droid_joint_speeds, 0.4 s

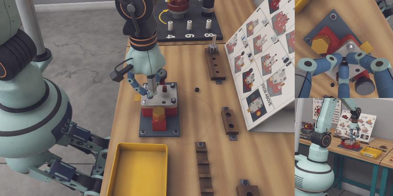R joints 6 1 117 2 51 -124, 368 -33 931, 1 1 -100, -45 89 1, 8, tips 0 -11 146, 11 6 146, -11 6 147. Torso joints 162. Base. Camera 467 -460 1359, -16 67 -72, 98 17 -7

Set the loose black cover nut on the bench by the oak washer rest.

[0.02, 0.47, -0.73, 0.00, 0.26, 2.01, 1.00, 0.000, 0.000, 0.000, 0.000, 0.000, 0.000, 0.000, 0.000, 0.000, 0.000, 0.000, 0.000, 0.000]
